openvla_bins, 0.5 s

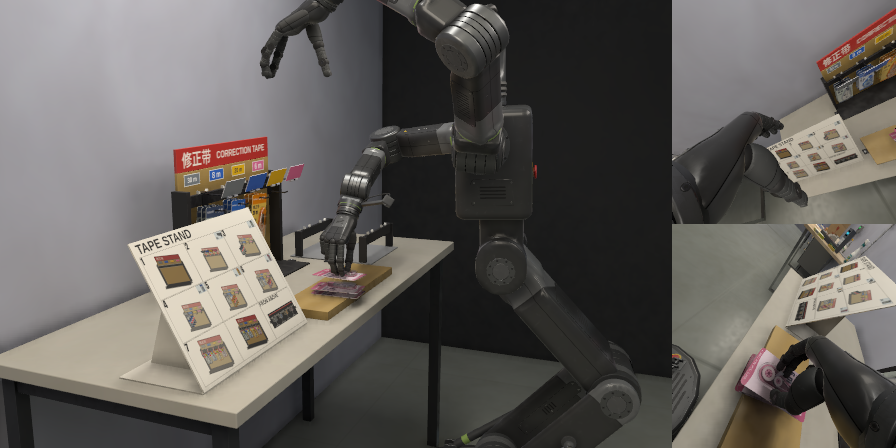R 18 115 1814, 1 98 20, -47 17 -87, 26, tips 16 23 124, 23 66 125, 6 62 125, -10 40 62, -21 39 56. L -75 -304 1421, 1 98 20, 97 4 -26, 96, tips 15 12 123, 21 -106 124, 4 -106 125, -13 -107 122, -28 -104 102. Base. Camera 542, -1 -98 -19

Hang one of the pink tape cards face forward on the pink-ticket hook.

112 83 174 151 119 182 31 127 128 128 128 128 128 128 128 128 128 129 124 127 128 126 128 128 128 128 128 128 255 128 128 128 128 128 128 128 128 128 128 128 128 128 128 128 128 128 128
